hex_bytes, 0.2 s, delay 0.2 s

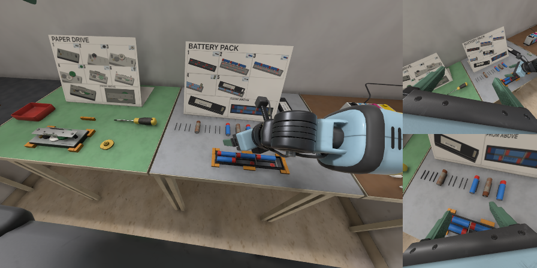R 127 356 291, -23 78 58, 93 0 37, 86. L -208 -22 213, 36 50 79, 72 38 -57, 110. Base. Camera 430, 0 75 66, 100 0 0

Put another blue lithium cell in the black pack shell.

82B90682796A82462F376800800800800800800000800800800
